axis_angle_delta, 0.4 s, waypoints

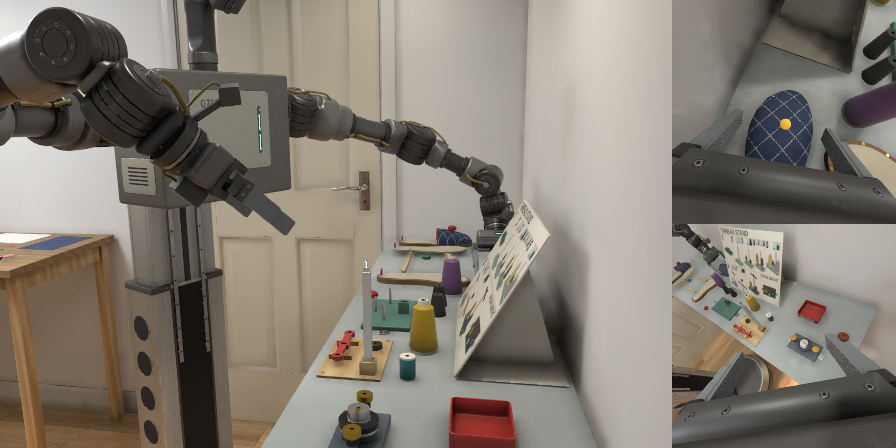R 555 -324 345, 22 71 -67, 94 -34 -5, 110. L 475 608 41, 33 -54 -77, -85 -53 1, 110. Base. Camera 1089 -825 464, -62 76 -18, 78 63 -3

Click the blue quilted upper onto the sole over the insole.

right position: 0.0 0.0 0.0
left position: 0.1 -0.5 -2.2; rotation: 0.05 -0.63 -0.77 0.7
base: 0.0 0.0 0.0
